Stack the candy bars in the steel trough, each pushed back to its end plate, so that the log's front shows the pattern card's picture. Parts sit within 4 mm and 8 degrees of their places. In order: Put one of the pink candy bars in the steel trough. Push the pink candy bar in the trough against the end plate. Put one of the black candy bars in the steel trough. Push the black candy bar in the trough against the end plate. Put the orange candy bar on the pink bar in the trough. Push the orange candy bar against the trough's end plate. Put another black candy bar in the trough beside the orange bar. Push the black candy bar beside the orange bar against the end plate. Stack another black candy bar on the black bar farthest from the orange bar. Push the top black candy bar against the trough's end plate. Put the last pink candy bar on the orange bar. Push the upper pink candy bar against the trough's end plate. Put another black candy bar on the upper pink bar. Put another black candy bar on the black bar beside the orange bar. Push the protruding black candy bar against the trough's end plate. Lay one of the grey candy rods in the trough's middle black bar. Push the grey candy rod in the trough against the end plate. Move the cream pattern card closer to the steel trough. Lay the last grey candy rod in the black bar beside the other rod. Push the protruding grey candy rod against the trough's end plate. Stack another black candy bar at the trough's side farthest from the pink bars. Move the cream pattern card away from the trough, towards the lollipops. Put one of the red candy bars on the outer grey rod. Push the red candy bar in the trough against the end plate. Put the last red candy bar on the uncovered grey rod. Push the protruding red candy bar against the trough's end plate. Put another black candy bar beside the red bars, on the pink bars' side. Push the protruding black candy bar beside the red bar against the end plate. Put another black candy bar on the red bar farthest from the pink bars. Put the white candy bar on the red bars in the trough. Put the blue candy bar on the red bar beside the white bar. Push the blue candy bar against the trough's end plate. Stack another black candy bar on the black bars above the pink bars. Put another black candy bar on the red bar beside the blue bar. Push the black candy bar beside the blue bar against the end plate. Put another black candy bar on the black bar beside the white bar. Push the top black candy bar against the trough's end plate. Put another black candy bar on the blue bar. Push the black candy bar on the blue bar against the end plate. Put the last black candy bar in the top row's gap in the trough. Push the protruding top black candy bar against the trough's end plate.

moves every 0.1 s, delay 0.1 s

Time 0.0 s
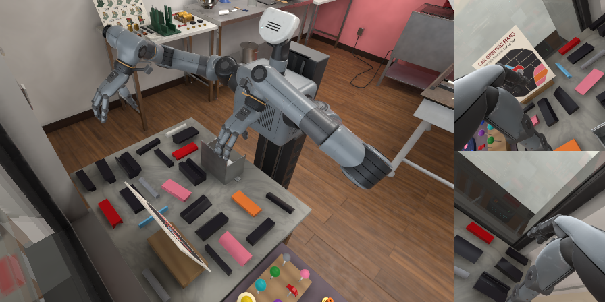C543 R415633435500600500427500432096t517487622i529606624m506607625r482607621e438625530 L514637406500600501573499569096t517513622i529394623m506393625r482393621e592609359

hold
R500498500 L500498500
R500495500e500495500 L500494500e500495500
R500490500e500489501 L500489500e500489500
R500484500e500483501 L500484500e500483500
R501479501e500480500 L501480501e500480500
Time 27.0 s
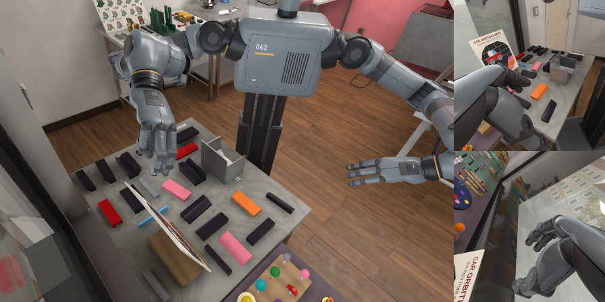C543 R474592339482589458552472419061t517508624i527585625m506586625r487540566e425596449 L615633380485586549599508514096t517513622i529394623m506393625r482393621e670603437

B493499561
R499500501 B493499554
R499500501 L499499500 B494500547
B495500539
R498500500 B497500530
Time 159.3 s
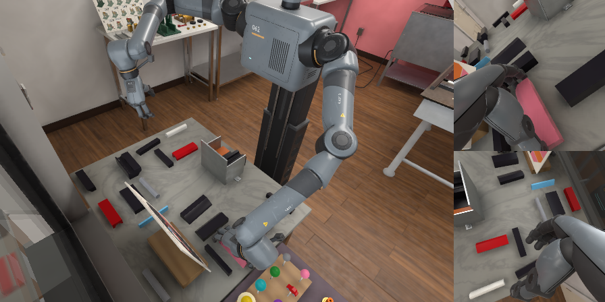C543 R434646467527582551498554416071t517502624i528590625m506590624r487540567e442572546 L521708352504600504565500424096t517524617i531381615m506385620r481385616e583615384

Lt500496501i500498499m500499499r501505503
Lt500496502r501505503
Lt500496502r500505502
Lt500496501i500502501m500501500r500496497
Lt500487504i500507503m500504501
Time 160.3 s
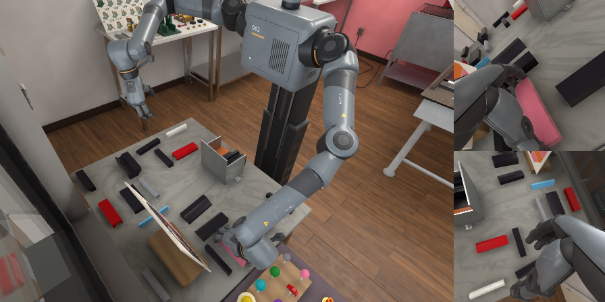C543 R434646467527581551498554416071t517502624i528590625m506590624r487540567e442572546 L521707352504600504565500424096t516515619i530383615m506384620r481387617e585614384

L497483509500493500500i500509504
L494488517500489501500i500509504
L489493525500487501500
L487496531500488500500
L486497533500489500500
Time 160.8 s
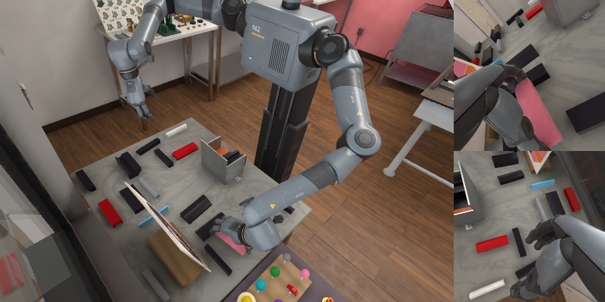C543 R434646467527581551498554416071t517502624i528590625m506590624r487540567e442572546 L518699359504600504577500436096t516515619i530383616m506384620r481387618e598611382

L486497534501489501500e514496501
L487496532501490501500e510495500
L488496531500492500500t502481504
L489495529500492500500
L490494527500493501500
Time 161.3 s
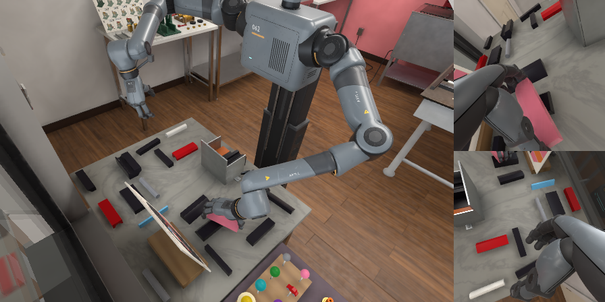C543 R434646467527581551498554416071t517502624i528590625m506590624r487540567e442572546 L511697377503600504588500452096t516515619i530383616m506384620r481387618e605609383

L490494526500493501500
L491494525500493500500
L491492525500494500500
L491491525500494500500
L491491525501493500500
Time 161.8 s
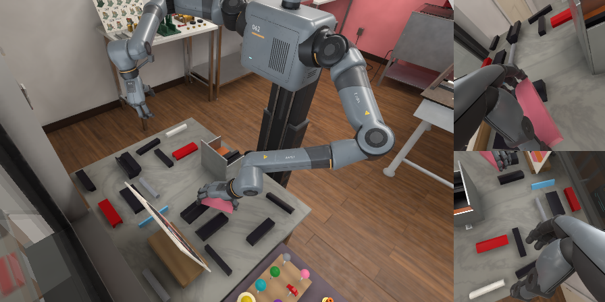C543 R434646467527581551498554416071t517502624i528590625m506590624r487540567e442572546 L505694391502600504593500464096t517515619i530383616m506385620r481387618e607610384

L491490524501492500500
L492490522500492500500
L493490518500493501500
L494491514500494501500
L496495507i500508503m499513502
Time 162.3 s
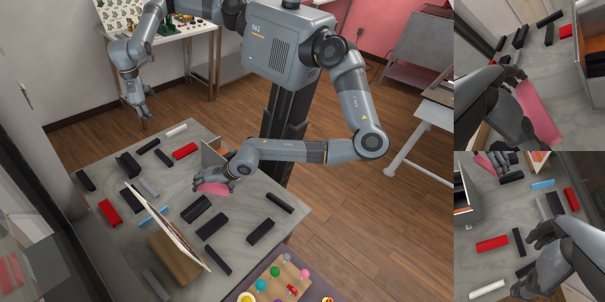C543 R434646467527581551498554416071t517502624i528590625m506590624r487540567e442572546 L500689404501600505597500478096t517515619i530383616m506385620r481387618e609617389

hold
L500500500
hold
hold
hold
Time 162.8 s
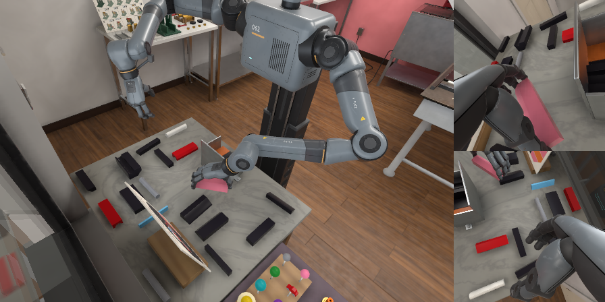C543 R434646467527581551498554416071t517502624i528590625m506590624r487540567e442572546 L499688405501600505598500480096t517516619i530383616m506385620r481387618e609618390

hold
L501500501
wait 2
L500499500
hold
B496500505
B485500518
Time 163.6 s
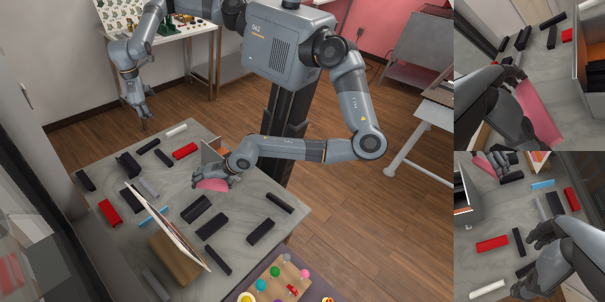C543 R434646467527581551498554416071t517502624i528590625m506590624r487540567e442572546 L500688406501600505598500480096t517516619i530383616m506385620r481387618e609618390

R502499500 B470499537
L505498502 B458498553
L508497503 B451497561
R506496503 B451497559
B457498550
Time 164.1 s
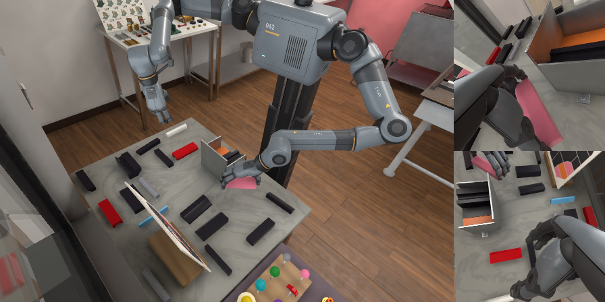C543 R455646460518581555512554417071t517502624i528590625m506590624r487540567e449572541 L530688411500600505600500497096t517516619i530383616m506385620r481387618e636618410

B469499535
B485499517
R494504497 L494501497i500507503m499513503
R496503497
R499501498
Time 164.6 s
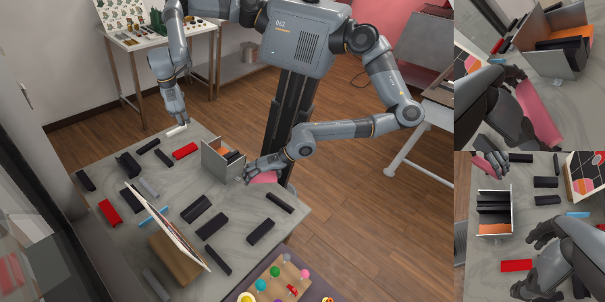C543 R466646458513582556520554418071t517502624i528590625m506590624r487540567e454572537 L546687416499600505600501506096t517516619i530383616m506385620r481387618e656618429

hold
L502498503
hold
L499500500
hold
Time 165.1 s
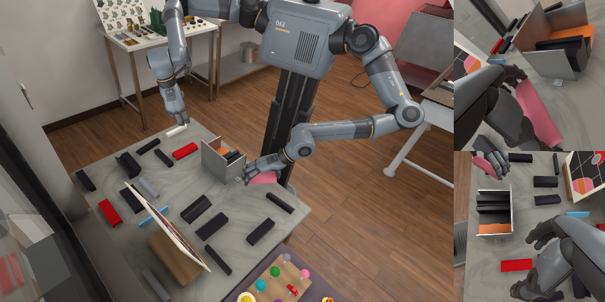C543 R467645459513582556520554418071t517502624i528590625m506590624r487540567e454572537 L545687416499600505600500506096t517516619i530383616m506385620r481387618e655618428

Lt500481505i500507503m499513503
B500500500
L499495505500498500500i500507503m499513503
L495489509500496500500t500481504i500507502m499513503
L491485515500494500500i501506502m499513503
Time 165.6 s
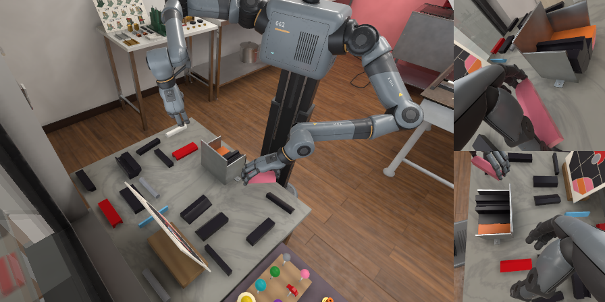C543 R467646458513581557520554418071t517502624i528590625m506590624r487540567e454572537 L545686417499600505600500508096t517516619i530383616m506385621r481387618e655619429

L488482519500492500500i501506502
L485481526500490500500i500507503m499514503
L483482533500489500500
L480485538501488500500
L477490540501488500500
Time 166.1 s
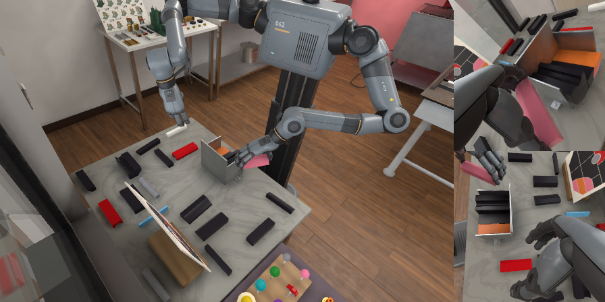C543 R466646458513581557520554418071t517502624i528590625m506590624r487540567e454572537 L537677430499600506597500526096t517516619i530383615m506385621r481387618e652627435

L474498540500488499500
L472504540499488499500
L470510539499488500500
L470515536499488501500
L472520531499489501500e469514525
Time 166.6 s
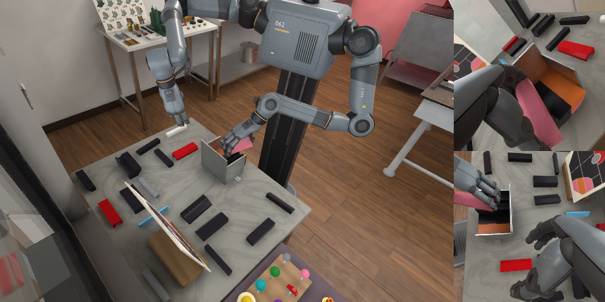C543 R466646458513581557520554418071t517502624i528590625m506590624r487540567e454572537 L521679452498600505588499548096t517516619i530383615m506385621r481387618e635642449

L476524524499489501500e472509522
L481525516500489501500
L488523509500491501500
L494515504500495500500
L498506501500498500500
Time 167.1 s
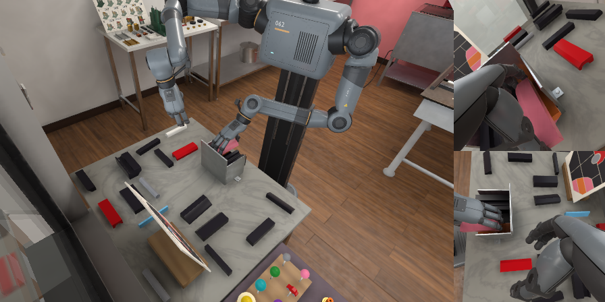C543 R466646459513582556520554418071t517502624i528590625m506590624r487540567e454572537 L511691462497600504576500564096t517516619i530383616m506385621r481387618e621647461

Lt501482505i500506503m499514503
L501499500
hold
Lt501481504i501506502m499513502
L499500500i501506502m499513502
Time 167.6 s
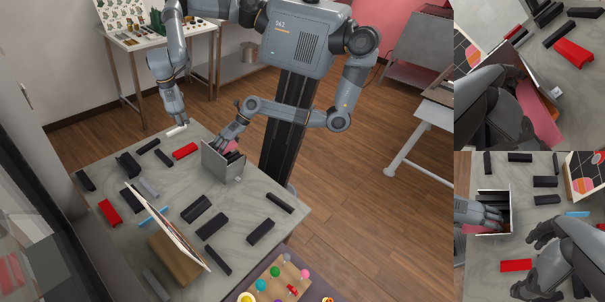C543 R466646458513581556520554418071t517502624i528590625m506590624r487540567e454572537 L511692462497600504576500565096t517516619i530383616m506385621r481387618e620648462

L496504501500501501500i501506502m499514502
L494507502t501482504i501506503m499514503
L495507502i501506503m499514503
L496505502i501506503m499513503
L498504501i501506502m499514502
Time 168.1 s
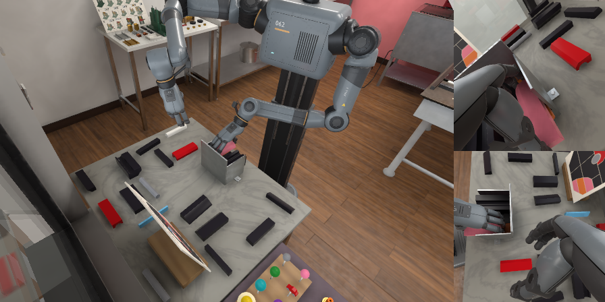C543 R466646458513581556520554418071t517502624i528590625m506590624r487540567e454572537 L508695463496600504576501565096t518516619i530383616m506385621r481387618e619648463

L499502500i501506502m499514502
Li501506502m499514502
Li501506503m499513503
Li501506503m499513503
Li501506503m499513503
Lt500488503i501504501m499509502
L500502500t500497501i500501500m500502500
Lt500501499i500499499m500500499r500499500
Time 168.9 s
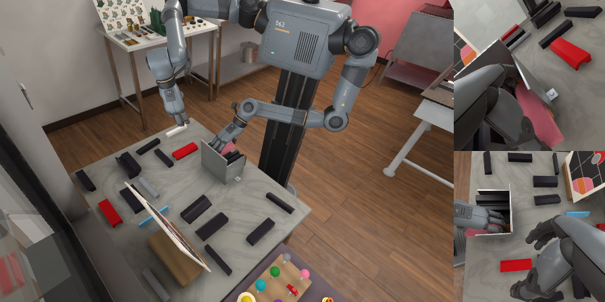C543 R466646459513582556520554418071t517502624i528590625m506590624r487540567e454572537 L508695463496600504576501565096t518516619i530383616m506385621r481387618e618648463

Lt500501500i500498499m500499499r500498499
Lt500502500i500498499m500498499r500497498
Lt500503500i500497498m500498498r500497498
Lt500504499i501495496m500496497r500496497
hold
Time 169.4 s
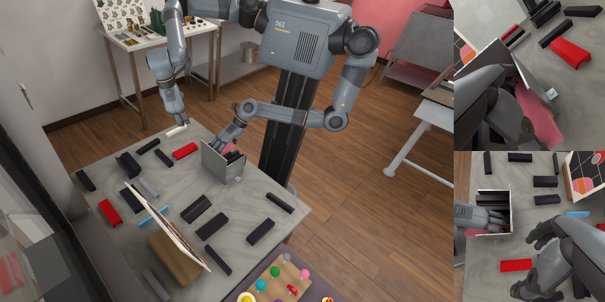C543 R466646458513581556520554418071t517502624i528590625m506590624r487540567e454572537 L508696463496600504576501565096t518520618i531381614m506383619r481384617e618648463

Li501496496m500498499
hold
Li500497498
Li500498499
hold
Li500499500
L500499501499500501500
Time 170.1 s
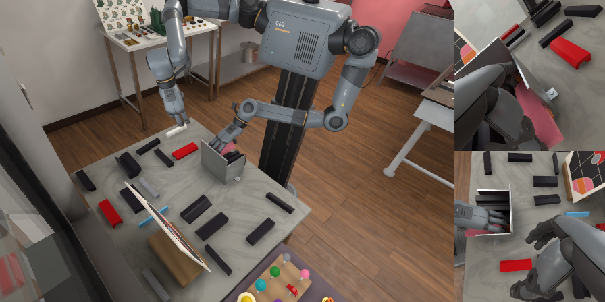C543 R466646458513582556520554418071t517502624i528590625m506590624r487540567e454572537 L508696463496600504576501565096t517523617i531376610m506380617r481381614e618648463

L500498502497499503500i500500501
L500496502494497506500
L499494501491496510500
L499492500489496512500i500501500
L498491498489497513500e508500498
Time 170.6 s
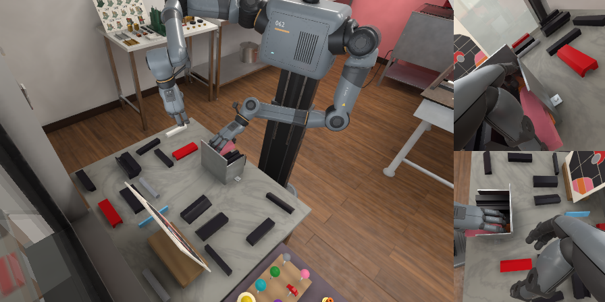C543 R466646459513581556520554418071t517502624i528590625m506590624r487540567e454572537 L507694463484598493572516568096t518523617i531376611m506380617r481381614e621648465

L497490497488499514500i500502501e506499494
L496490496487500514500i500503502e505499493
L496491496487500514500i500504503
L495491495488500513500i499504503
L495492496489500512500i500504503
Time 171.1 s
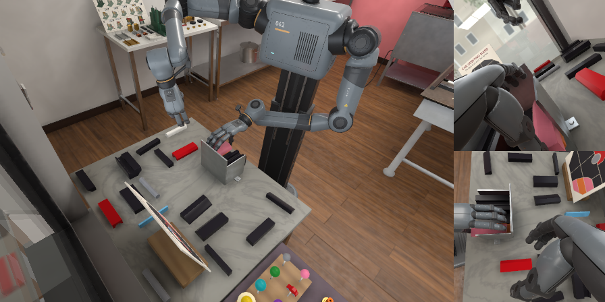C543 R466646458513581557520554418071t517502624i528590625m506590624r487540567e454572538 L504688460460587470561550561096t518523617i531380613m506380617r481381614e624648463

L496494496492500509500
L498496497494500507500
L498497498495500505500
L498498498497501503500t500499501
Lt500497502
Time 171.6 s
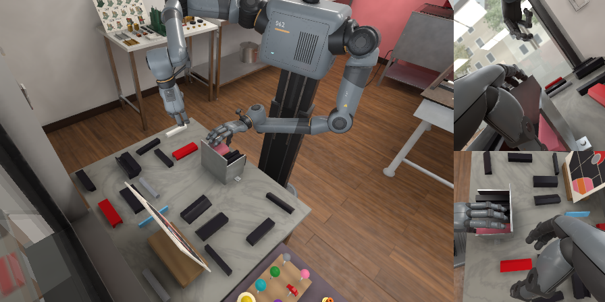C543 R466646459513582556520554418071t517502624i528590625m506590624r487540567e454572538 L502684458449575459553566554096t517526616i530383616m506380617r481381614e622647460

L501500500
L505499503t500495502
L507495506t500495502
L507488506t500497501
L505486505t499504498i500498499m500498498r500496497
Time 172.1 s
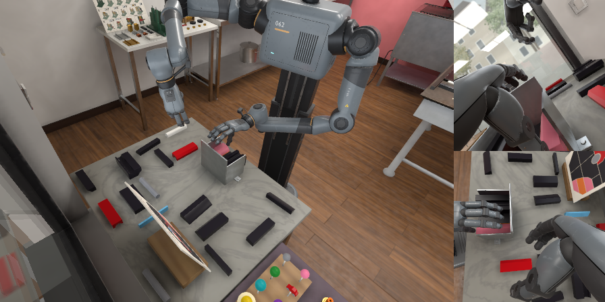C543 R466646458513581557520554418071t517502624i528590625m506590624r487540567e454572538 L504683460448575459553566553096t518521618i530383616m506380617r481381614e624647460

L503491503t499507497i500497499
Li500497498r500497498
Lt500504498i500498499
Li500498499
hold
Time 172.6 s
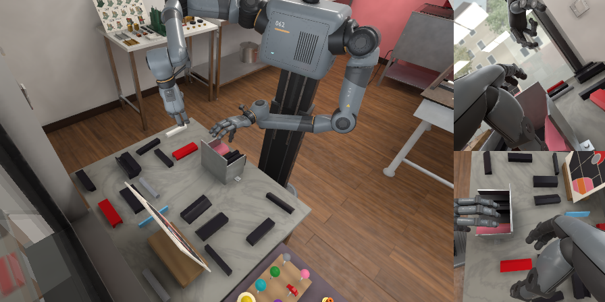C543 R466646458513582556520554418071t517502624i528590625m506590624r487540567e454572537 L505679461448575459553566553096t517526616i531380614m506378615r480378612e626647460

Rt500502500i500499500m500499500 L500500500t500502499
R500507501498502500500t500507500i499493500m500493500 L505498493500498499500
R500519502496506501500t500512500i499488500m500488500 L513494484501496497500
R499527503495509502500t500512500i499488500m500488500 L520492476503495496500e518496493
R499531504494511502500t500511500i499490500m500490500 L525490470503493495500e522495491
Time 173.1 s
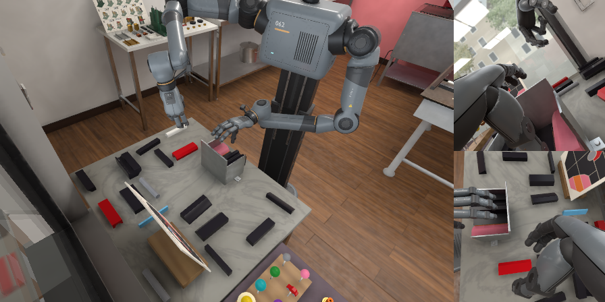C543 R466651459515584553514551415055t517511624i527582625m506582624r487540567e454573539 L509678456452577458553564556096t517526616i531379614m506378615r480378612e628647460

R497533505492514503500t500504500i500498500m500498500 L530488465504492493500e524494494
R494534505491515504500t500498500i500499500m500499500 L533488462505491492500e526493495
R491532506491515504500t500501500i500498500m500498500 L534487460505490492500e524493495
R488529506491516505500t500506499i500495499m500496499 L534487459505489492500e521493495
R485526506491515505500t500501500i500499500m500500501 L534488459506489492500e519492495
